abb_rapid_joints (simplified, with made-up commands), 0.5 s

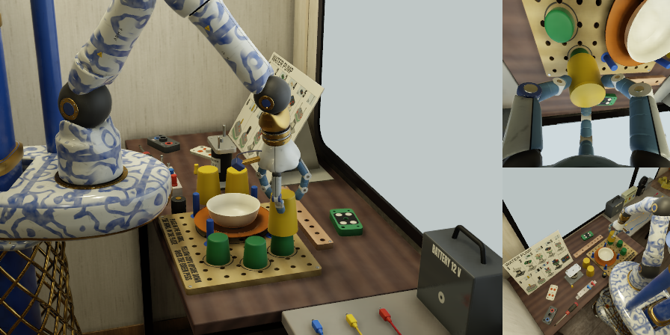R joints 25 27 15 116 9 34 -100, 487 -46 145, 11 19 -98, 16 97 20, 50, tips 0 -33 146, 29 17 146, -28 16 146. Torso joints 539. Base. Camera 470 -1450 799, -3 92 -38, 100 4 0
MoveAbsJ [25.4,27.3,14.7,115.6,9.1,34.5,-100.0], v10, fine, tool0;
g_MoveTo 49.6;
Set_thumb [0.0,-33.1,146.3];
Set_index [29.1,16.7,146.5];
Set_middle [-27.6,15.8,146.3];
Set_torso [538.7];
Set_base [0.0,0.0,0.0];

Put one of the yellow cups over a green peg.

MoveAbsJ [25.2,33.2,14.5,116.2,8.5,28.1,-100.8], v100, fine, tool0;
g_MoveTo 34.9;
Set_thumb [0.0,-24.3,143.9];
Set_index [17.5,10.3,143.0];
Set_middle [-16.3,9.3,142.4];
Set_base [-0.1,0.1,0.0];
